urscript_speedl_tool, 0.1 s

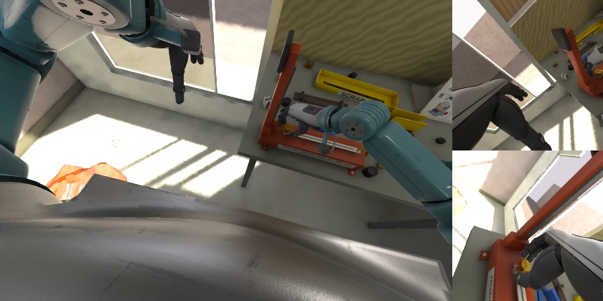R 207 479 314, -8 99 12, -58 -15 80, 33, tips 15 22 124, 24 70 125, 6 70 125. L -77 253 292, 0 100 0, -24 0 -97, 96, tips 15 12 123, 21 -106 124, 4 -106 125. Base. Camera 1360, 0 90 43, 100 0 0

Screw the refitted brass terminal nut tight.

speedl(in_tool([-0.004, 0.006, 0.005, -0.05, 0.24, -1.57]), a=5) # right
rq_move(170) # right
set_thumb([0.000, 0.000, 0.000]) # right
set_index([0.000, 0.000, 0.000]) # right
set_middle([0.000, 0.000, 0.000]) # right
speedl(in_tool([0.000, 0.000, 0.000, 0.00, 0.00, 0.00]), a=5) # left
rq_move(0) # left
set_thumb([0.000, 0.000, 0.000]) # left
set_index([0.000, 0.000, 0.000]) # left
set_middle([0.000, 0.000, 0.000]) # left
set_base([0.000, 0.000, 0.00])
